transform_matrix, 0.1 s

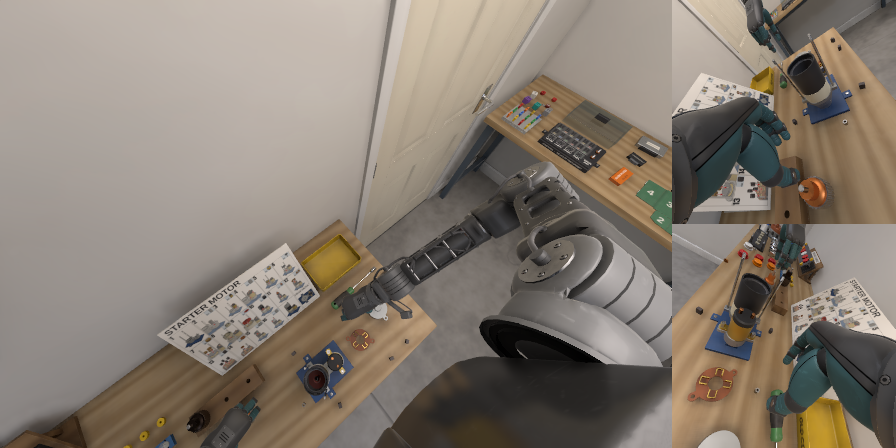R 220 -160 172, 0 0 -100, 46 89 0, 36, tips 15 12 125, 15 81 126, 6 44 74, -10 40 66. L 264 246 172, 6 1 -100, -14 99 0, 44, tips 15 -17 125, 24 -76 126, 6 -76 125, -10 -40 66. Base. Camera 200 -46 1026, 28 -32 -90, -75 -66 0
right matrix: -0.887 0.461 -0.002 0.220 0.461 0.887 0.000 -0.160 0.001 -0.001 -1.000 0.172; gripper: 0.036; thumb: 0.015 0.012 0.125; index: 0.015 0.081 0.126; middle: 0.006 0.044 0.074; ring: -0.010 0.040 0.066
left matrix: -0.988 -0.139 0.063 0.264 -0.139 0.990 0.009 0.246 -0.064 0.000 -0.998 0.172; gripper: 0.044; thumb: 0.015 -0.017 0.125; index: 0.024 -0.076 0.126; middle: 0.006 -0.076 0.125; ring: -0.010 -0.040 0.066
base: 0.000 0.000 0.000

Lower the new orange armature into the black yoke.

right matrix: -0.888 0.461 -0.002 0.220 0.461 0.888 -0.001 -0.160 0.001 -0.002 -1.000 0.173; gripper: 0.035; thumb: 0.015 0.011 0.125; middle: 0.007 0.044 0.074
left matrix: -0.985 -0.165 0.056 0.274 -0.165 0.986 0.005 0.271 -0.056 -0.004 -0.998 0.161; index: 0.024 -0.077 0.126; middle: 0.006 -0.076 0.126; ring: -0.010 -0.040 0.065
